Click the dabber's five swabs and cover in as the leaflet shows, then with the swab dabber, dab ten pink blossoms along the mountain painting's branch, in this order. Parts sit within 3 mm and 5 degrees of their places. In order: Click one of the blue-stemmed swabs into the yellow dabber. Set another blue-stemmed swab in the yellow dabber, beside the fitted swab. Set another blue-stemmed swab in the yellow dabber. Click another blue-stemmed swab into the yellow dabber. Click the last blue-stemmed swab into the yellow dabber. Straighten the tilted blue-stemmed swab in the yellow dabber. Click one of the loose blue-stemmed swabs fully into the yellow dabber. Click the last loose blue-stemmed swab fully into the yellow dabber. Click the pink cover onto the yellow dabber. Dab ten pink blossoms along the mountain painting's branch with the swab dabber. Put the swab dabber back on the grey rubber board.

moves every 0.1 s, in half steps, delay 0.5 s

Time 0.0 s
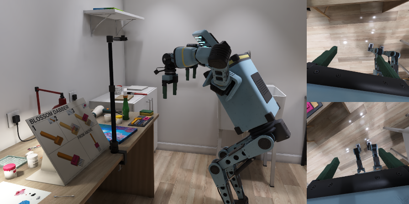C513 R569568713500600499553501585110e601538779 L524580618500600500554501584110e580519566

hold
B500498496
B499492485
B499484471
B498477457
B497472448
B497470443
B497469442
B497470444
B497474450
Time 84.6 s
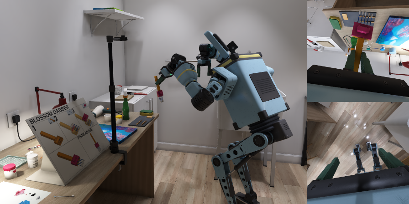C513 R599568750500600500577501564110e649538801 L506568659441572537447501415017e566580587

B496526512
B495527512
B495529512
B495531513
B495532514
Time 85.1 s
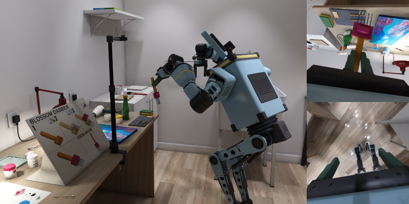C513 R589568739500600500575501566110e637538792 L499568644440572535450501413017e562580575

B494532515
B494533515
B494535516
B494536516
B494537516
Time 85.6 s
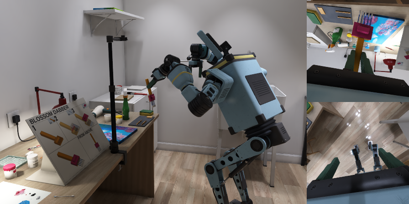C513 R576568723500600500572501570110e621538777 L491568624438572532454501411017e557580557

B494537516
B494538517
B493539517
B493539518
B493540518
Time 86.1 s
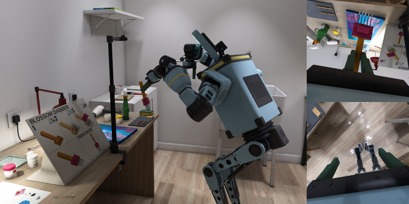C513 R563568705500600500568501574110e607538763 L484568602437572529459501409017e553580540

B493540518
B493540517
B494540517
B494540518
B493540518
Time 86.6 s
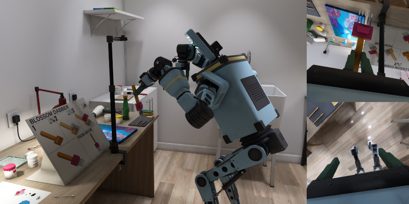C513 R549568682500600500563500578110e588538743 L476568573435572525465501406017e549580517

B493539518
B493539517
B493539517
B493539517
B494537517
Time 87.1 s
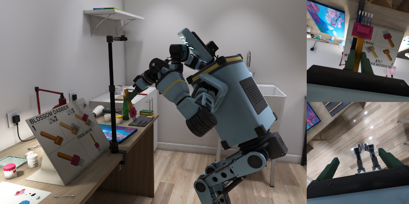C513 R535568656500600500557501582110e570538720 L469568544433572520472501404017e547580492

B494536516
B494536516
B494535516
B494534515
B495533514
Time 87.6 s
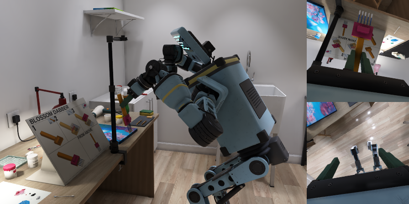C513 R523568631500600500552501586110e554538697 L466568514432572516478501402017e546580467

B495532514
B495531514
B495529513
B495527512
B496526512
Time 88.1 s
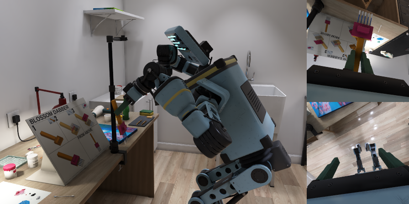C513 R514568607500600500546500589110e541538675 L464568487431572512484501401017e547580445

B496525511
B496523510
B497521509
B497520509
B497518508
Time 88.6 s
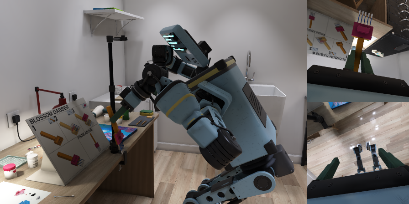C513 R507568585500600500541501591110e529538652 L464568462431572508490501401017e549580424

B497516507
B498514506
B498512505
B498510504
B499508504
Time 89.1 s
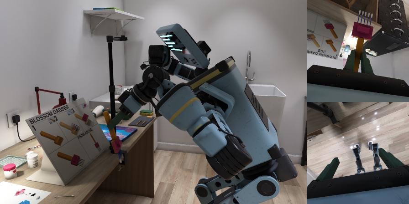C513 R503568571500600499538501592110e524538641 L464568447431572505493501400017e550580413

B499506503
B499504502
hold
hold
hold
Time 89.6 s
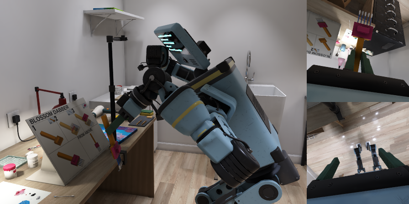C513 R501568562500600500536500593110e520538632 L465568437431572504495501400017e552580405

hold
hold
L470508510500502502500
L436516518499502504500
L407524528497504506500e448480496
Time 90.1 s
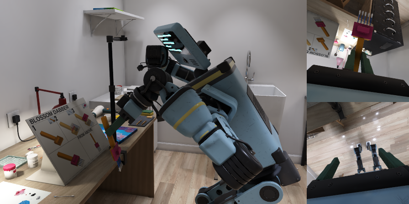C513 R501568559500600499535501593110e519538630 L465568434430572503496501400017e552580403

L390530533496508510500e435480500
L383532536496510514500e437476502
L383534536498510516500e441478505
L383534538497512520500e440482509
L385536539497516522500
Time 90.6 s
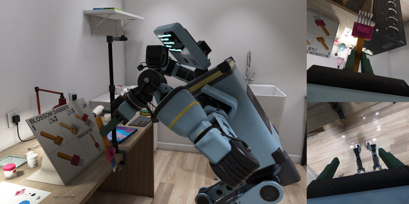C513 R501568559500600500536501593110e519538630 L458570436430571504495500400017e549577402

L387540539497516522500
L389542539497516522500
L388544541497516522500
L388548541499516520500
L392552542500514516500
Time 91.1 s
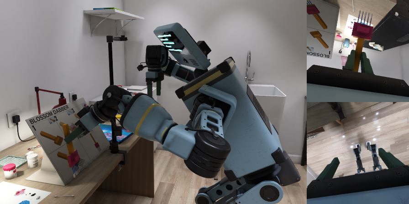C513 R501568559500600500536501593110e519538630 L427579445422562509486496401017e531571404

L398554543498510512500e413494549
L421544536499504508500
L448528524
L474516510
L491502503
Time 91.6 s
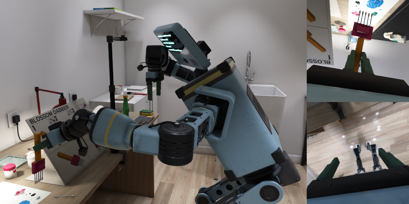C513 R501568559500600500535501593110e519538630 L396591456414547520473490404017e511567410

hold
hold
hold
hold
L500500502
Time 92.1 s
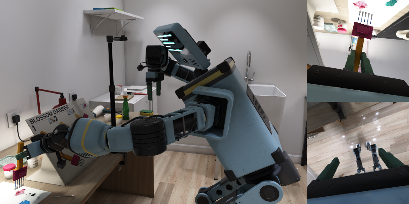C513 R501568559500600500536501593110e519538630 L377601464412542523469488406017e495567421

hold
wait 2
L498512498
L496522497
L496528497
L498526498
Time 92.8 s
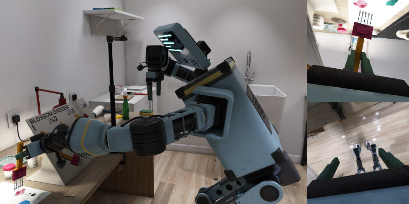C513 R501568559500600499536501593110e519538630 L377601465412542523469488406017e494567421

L500520498
L500514500
L500510500
L500510500
hold
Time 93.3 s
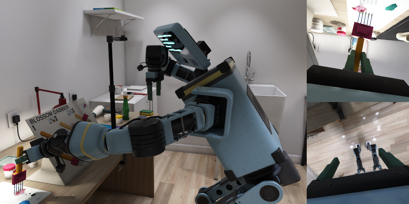C513 R501568559500600499536501593110e519538630 L376606464412542523469488406017e494568422

L500510500
hold
hold
L500498500
L500486500503500496500
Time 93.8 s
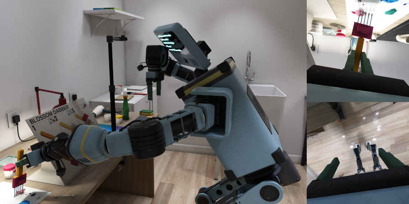C513 R501568559500600499535501593110e519538630 L377608464412541523469488406017e493569422

L500484502513500494500
L501490504524500492500
L503496505530500492500
L501500504528500492500
L500506502517500495500
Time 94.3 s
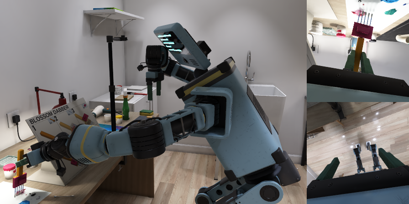C513 R501568559500600499536501593110e519538630 L376607464412542523469489406017e494568422

L500508502
L500512500
L500512500
hold
hold
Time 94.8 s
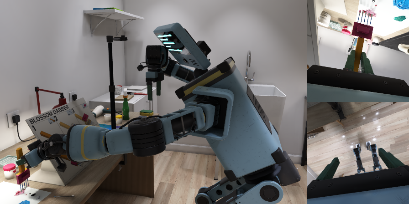C513 R501568559500600499536501593110e519538630 L377606465415542533469512406017e494567422

L506482499
L517458495499502496500
L551438488490506484500
L589440488480512473500
L613456491478514470500
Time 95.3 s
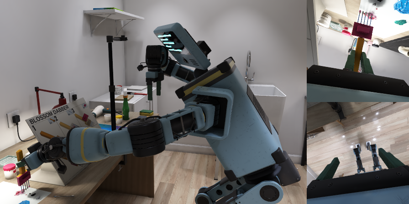C513 R501568559500600499535501593110e519538630 L377608465415541533469512406017e493568422

L622474499480514471500
L625486505482512475500
L626492509485508479500
L627496514488506484500
Re500500500 L623498519490504488500e560526479
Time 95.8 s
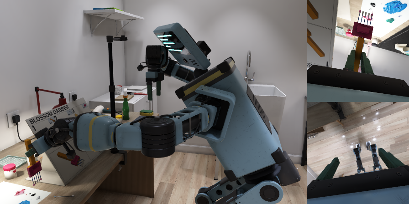C513 R501568559500600499535501593110e519538630 L394595463426559533464506407017e505565414

L600500518493504491500
L574500516
L539502508
L514500502
hold
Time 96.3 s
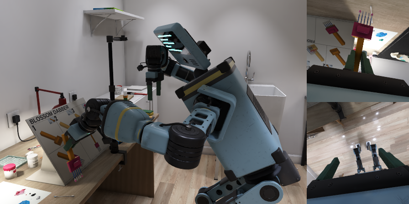C513 R501568559500600499535501593110e519538630 L425593465439574529458501409017e519568407

hold
hold
B500498500
B500495501
L500500502498500500500 B500492501
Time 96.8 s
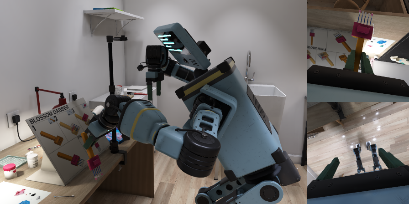C513 R501568559500600499536501593110e519538630 L439593468442576528457500410017e527572404

B499488501
B499485502
B499482503
B499479503
B499476503
B499474504
